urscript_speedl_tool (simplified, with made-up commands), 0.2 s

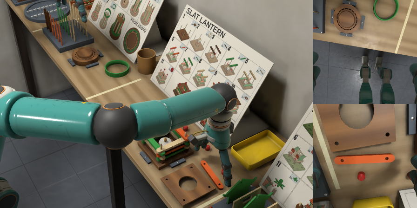R 157 899 825, 0 100 1, -42 -1 91, 126, tips 0 -75 145, 12 73 147, -12 73 147. L -284 690 1327, 0 100 0, 63 0 -77, 126, tips 0 75 145, 12 -74 147, -12 -74 147. Base. Camera 953, 0 64 77, 100 0 0

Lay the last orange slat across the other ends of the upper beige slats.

right: speedl(in_tool([0.004, -0.010, 0.045, 0.00, 0.00, 0.00]), a=5)
right: rq_move(7)
right: set_thumb([0.000, 0.025, 0.003])
right: set_index([0.000, -0.020, 0.004])
right: set_middle([0.000, -0.018, 0.007])
left: speedl(in_tool([0.000, 0.000, 0.000, 0.00, 0.00, 0.00]), a=5)
left: rq_move(0)
left: set_thumb([0.000, 0.000, 0.000])
left: set_index([0.000, 0.000, 0.000])
left: set_middle([0.000, 0.000, 0.000])
set_base([0.000, 0.000, 0.00])
